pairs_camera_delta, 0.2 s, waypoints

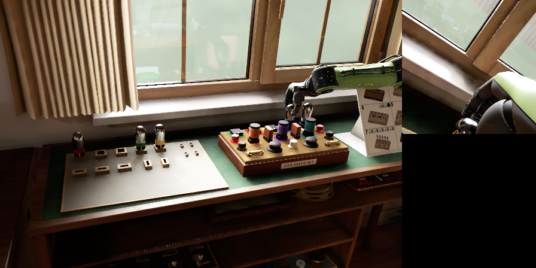R 327 -93 1241, -9 73 67, -14 -68 72, 32, tips 14 23 124, 24 69 125, 6 71 125, -10 43 56. Base. Camera 569, 3 -90 -43

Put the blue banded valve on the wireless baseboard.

position x=+0 y=+3 z=+3 rotation rx=-0.2 ry=+0.2 rz=-0.4 grip=-15 thumb thumb_x=+3 thumb_y=+27 thumb_z=-8 index index_x=-2 index_y=-14 index_z=-4 middle middle_x=+0 middle_y=-12 middle_z=-4 ring ring_x=+0 ring_y=+0 ring_z=+0 | base forward=+0 left=+0 turn_left=+0.0
